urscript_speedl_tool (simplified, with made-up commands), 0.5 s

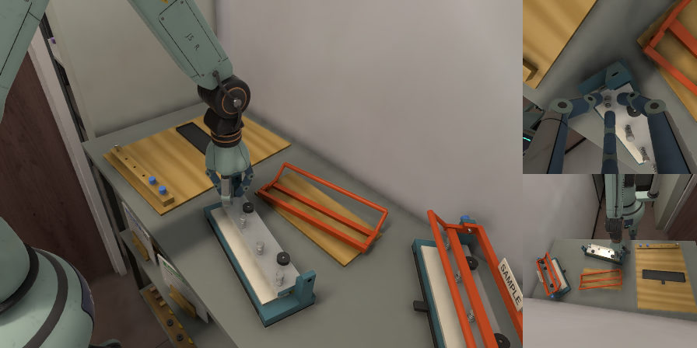R -57 532 584, 1 100 3, 84 1 -55, 25, tips 0 -21 146, 17 10 147, -18 10 147. Base. Camera 614, 2 63 78, 100 -3 0

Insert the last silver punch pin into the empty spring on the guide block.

speedl(in_tool([-0.036, -0.110, -0.076, 0.01, -0.02, 0.21]), a=5)
rq_move(208)
set_thumb([0.000, 0.000, 0.000])
set_index([0.000, 0.000, 0.000])
set_middle([0.000, 0.000, 0.000])
set_base([0.000, 0.000, 0.000])
